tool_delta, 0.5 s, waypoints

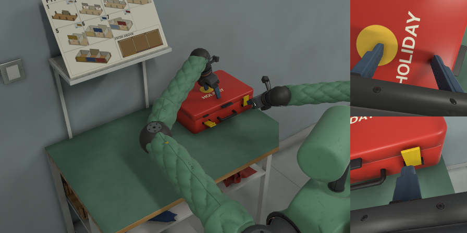R 304 1091 1624, -45 58 68, 83 0 56, 0. L 135 1058 1669, 28 94 19, 56 0 -83, 80. Camera 1978, -2 58 81, 100 3 0

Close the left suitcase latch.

R462413482500500500503 L496500520500500500501
